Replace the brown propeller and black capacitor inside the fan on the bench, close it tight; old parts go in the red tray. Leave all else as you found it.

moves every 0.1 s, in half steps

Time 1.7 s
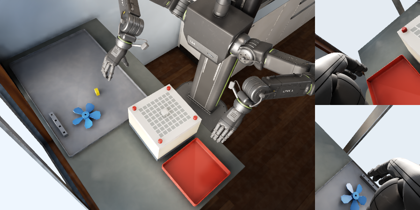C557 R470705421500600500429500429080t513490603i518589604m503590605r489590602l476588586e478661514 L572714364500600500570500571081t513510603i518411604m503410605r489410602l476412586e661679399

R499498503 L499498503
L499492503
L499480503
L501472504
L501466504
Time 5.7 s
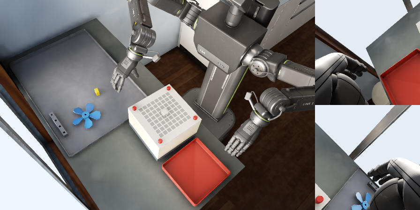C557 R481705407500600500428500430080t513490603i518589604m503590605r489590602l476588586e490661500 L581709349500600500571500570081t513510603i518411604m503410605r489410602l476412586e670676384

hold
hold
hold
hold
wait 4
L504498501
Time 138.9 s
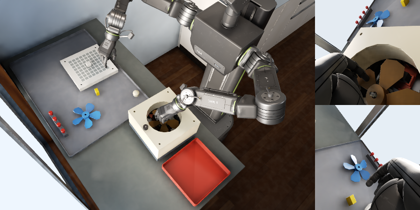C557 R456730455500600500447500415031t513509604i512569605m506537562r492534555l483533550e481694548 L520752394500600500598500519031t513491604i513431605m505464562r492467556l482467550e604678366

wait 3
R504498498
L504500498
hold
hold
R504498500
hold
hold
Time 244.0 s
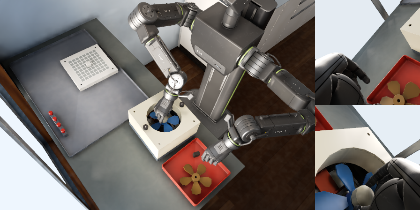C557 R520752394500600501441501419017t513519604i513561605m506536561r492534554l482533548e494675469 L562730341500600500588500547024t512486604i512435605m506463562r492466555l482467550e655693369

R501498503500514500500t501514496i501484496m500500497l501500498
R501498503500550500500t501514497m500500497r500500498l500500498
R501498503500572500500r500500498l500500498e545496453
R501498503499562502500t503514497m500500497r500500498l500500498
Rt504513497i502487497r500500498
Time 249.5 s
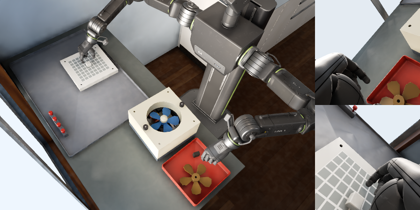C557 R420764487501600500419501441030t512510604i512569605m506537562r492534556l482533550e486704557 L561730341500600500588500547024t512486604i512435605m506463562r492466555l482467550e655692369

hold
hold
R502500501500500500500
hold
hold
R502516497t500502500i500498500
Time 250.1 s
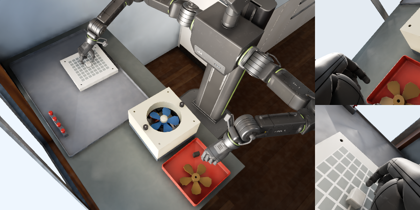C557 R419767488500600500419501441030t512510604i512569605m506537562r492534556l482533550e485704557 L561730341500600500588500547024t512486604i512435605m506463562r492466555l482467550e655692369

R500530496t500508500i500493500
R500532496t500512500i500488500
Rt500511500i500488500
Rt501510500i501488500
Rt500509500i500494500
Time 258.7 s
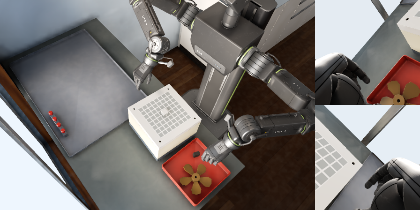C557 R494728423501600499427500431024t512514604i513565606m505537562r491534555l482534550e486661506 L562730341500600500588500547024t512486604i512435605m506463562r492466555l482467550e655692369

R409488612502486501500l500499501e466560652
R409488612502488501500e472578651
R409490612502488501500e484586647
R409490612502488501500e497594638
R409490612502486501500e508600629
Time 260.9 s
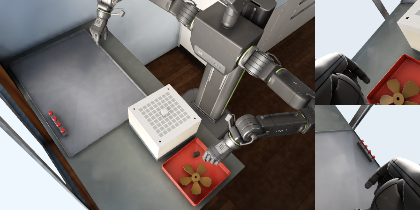C557 R445722480500600501448501414024t512514604i513565606m505537562r491534555l482533550e489702563 L564730341500600500587500549024t512486604i512435605m506463562r492466555l482467550e657692371

B492481541
B490476551
B489472560
B487469568
B487466575
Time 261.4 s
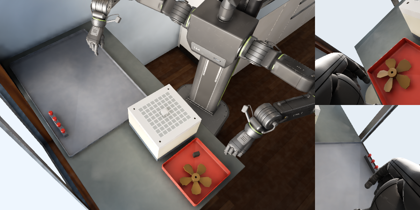C557 R444722466500600501463501407024t512514604i513565606m505537562r491534555l482533550e471702554 L583730349500600500578500563024t512486604i512435605m506463562r492466555l482467550e672692397

B486464579
B486463581
B485462582
B486463580
B486464577
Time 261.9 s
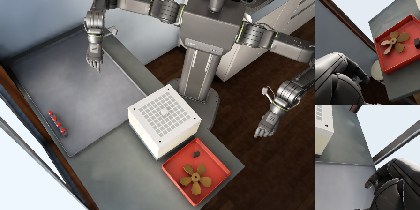C557 R448722439500600501494501400024t512514604i513565606m505537562r491534555l482533550e448702533 L617730372500600500555500584024t512486604i512435605m506463562r492466555l482467550e686692441

B487467572
B488470566
B490474557
B491478547
B493484536
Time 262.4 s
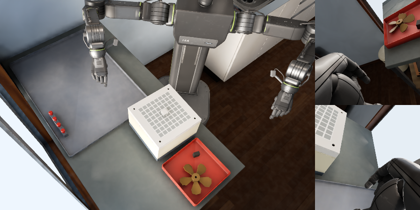C557 R455722422500600501516501401024t512514604i513565606m505537562r491534555l482533550e435702513 L635730393500600500535500594024t512486604i512435605m506463562r492466555l482467550e687692476

B495489525
B498495512
hold
hold
hold
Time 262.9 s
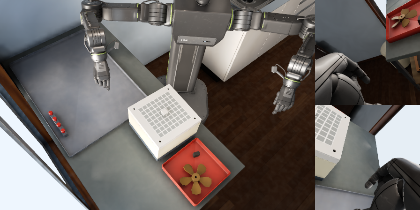C557 R457722418500600501521501402024t512514604i513565606m505537562r491534555l482533550e433702509 L639730398500600500530500595024t512486604i512435605m506463562r492466555l482467550e687692483

hold
hold
hold
hold
R477510499500510500500
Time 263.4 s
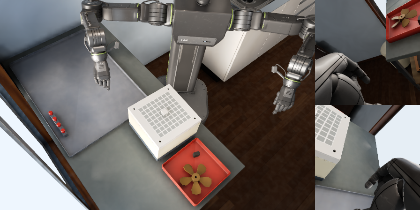C557 R457722418500600501520501402024t512514604i513565606m505537562r491534555l482533550e433702509 L639730398500600500530500595024t512486604i512435605m506463562r492466555l482467550e687692483

R452524497500520500500
R418540492500534500500
R397552489500542500500
R384558488500548500500
R380560489499552502500
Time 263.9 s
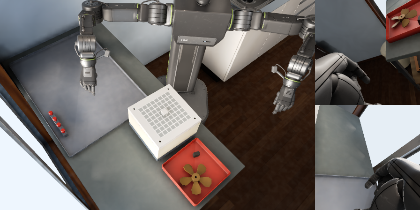C557 R440731416501600501496501400024t512514604i513565606m505537562r491534555l482533550e433705511 L639730398500600500530500595024t512486604i512435605m506463562r492466555l482467550e687692483

R378562489499552502500
R378560487499552502500
R376560488499552502500
R376560486499552502500
R378562487499552502500
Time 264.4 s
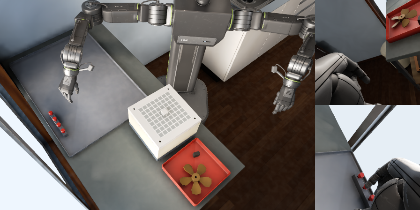C557 R416744413501600501462501408024t512514604i513565606m505537562r491534555l482533550e433705510 L639730398500600500530500595024t512486604i512435605m506463562r492466555l482467550e687692483

R378560487499552502500
R378560487499552502500
R380560487500552502500
R391558488499550502500
R407556489499544504500
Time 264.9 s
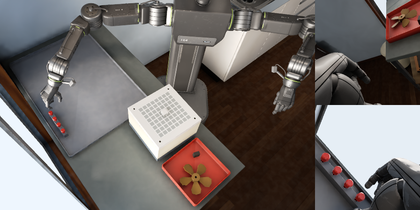C557 R393756411501600501433501426024t512514604i513565606m505537562r491534555l482533550e434702499 L639730398500600500530500595024t512486604i512435605m506463562r492466555l482467550e687692483

R433560493499530504500
R460560495
R481546498
hold
hold
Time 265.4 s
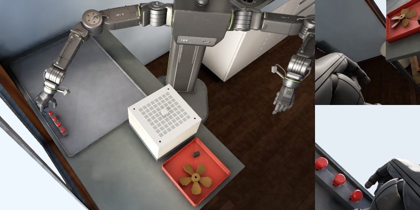C557 R386765410500600501426500433024t512514604i513565606m505537562r491534555l482533550e436703491 L639730398500600500530500595024t512486604i512435605m506463562r492466555l482467550e687693483

R500500502
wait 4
R504498501
hold
hold
hold
R501498496
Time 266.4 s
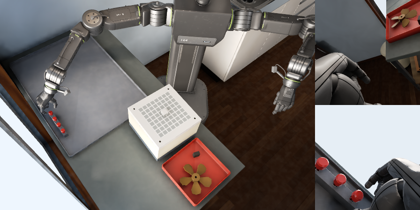C557 R386766410500600501426500433024t512514604i513565606m505537562r491534555l482533550e436703491 L639730398500600500530500595024t512486604i512435605m506463562r492466555l482467550e687692483

R498500492
R498500490
hold
hold
hold
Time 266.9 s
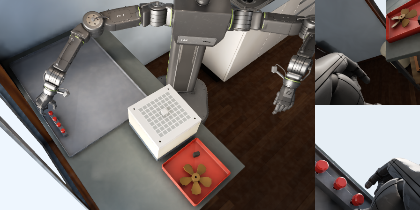C557 R385766408500600501426500433024t512514604i513565606m505537562r491534555l482533550e437704488 L639730398500600500530500595024t512486604i512435605m506463562r492466555l482467550e687692483

hold
R501510504t500506500i500493499
R501522504t500511500i500487500
R500522502t500512500i500487500
R500514502t500511500
Rt501503500i501494500
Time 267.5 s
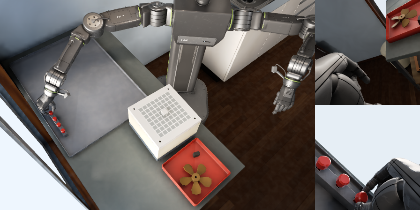C557 R385769408500600501426500433007t512525605i513553606m505537562r491534555l482533550e437705487 L639730398500600500530500595024t512486604i512435605m506463562r492466555l482467550e687692483

Rt501501499i501494498
Rt501506497i502488496m500500498r500500498l500500498
Rt501514495i502485494m500500497l501500498
Rt501515495r500500497l501500498
Rm500500497l501501498
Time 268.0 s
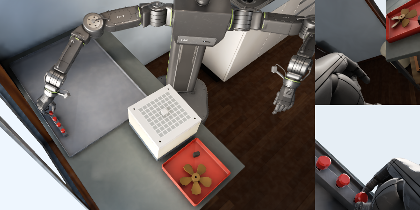C557 R385769408500600501426500433006t513525604i513550605m505537560r492534553l482533548e437705487 L639730398500600500530500595024t512486604i512435605m506463562r492466555l482467550e687692483

Rr500500498
R500494502m500500497r500500498l500500498
R500470502r500500498l500500498
R504444501
R527420500500494500500m500500498r500500498l500500498
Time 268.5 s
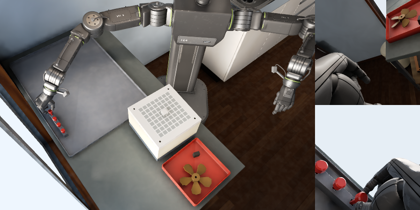C557 R385765408500600501426500433006t513525604i513550605m505537556r492534550l482534545e437704488 L639730398500600500530500595024t512486604i512435605m506463562r492466555l482467550e687692483

R553414498500486500500
R585418495500476500500
R609428493500468500500m500500498r500501499l500501499
R625436491500462498500
R634438492500460498500
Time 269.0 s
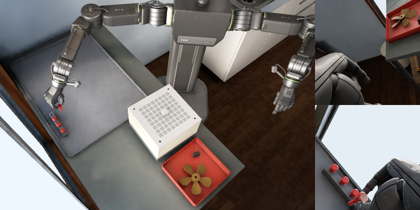C557 R403750406499600500439500421006t513525604i513550605m505537553r492534548l482534544e435701498 L639730398500600500530500595024t512486604i512435605m506463562r492466555l482467550e687692483

R636440491500460498500
R636440491502460500500r500501499l500501499
R637442491501458498500
R637440491501458498500
R637442491501458498500
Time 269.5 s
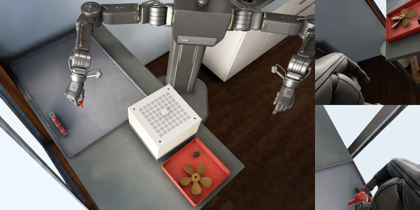C557 R430738404499600500463500407006t513525604i513550605m505537553r492535547l481535543e434701501 L639730398500600500530500595024t512486604i512435605m506463562r492466555l482467550e687692483

R637442491500460498500
R637442491500460498500e508472473
R636442491500460498500
R631444490502458500500
R627448491502456500500
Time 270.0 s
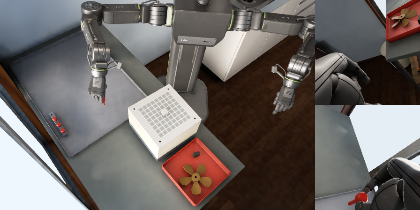C557 R456727402499600500489500401006t513525604i513550605m505537553r492535547l481535543e435696497 L639730398500600500530500595024t512486604i512435605m506463562r492466555l482467550e687693483

R631456490501458498500
R634466492501460498500
R632480492500462498500e523466449
R623494492500464498500
R593518495500472498500
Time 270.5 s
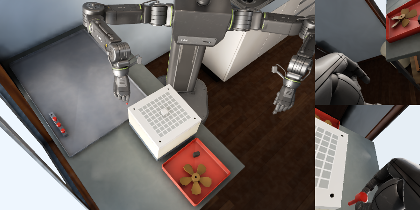C557 R481722399499600500516501401006t513525604i513550605m505537553r492535547l481535543e439690487 L639730398500600500530500595024t512486604i512435605m506463562r492466555l482467550e687693483

R561538498
R529536501
R511522502
hold
hold
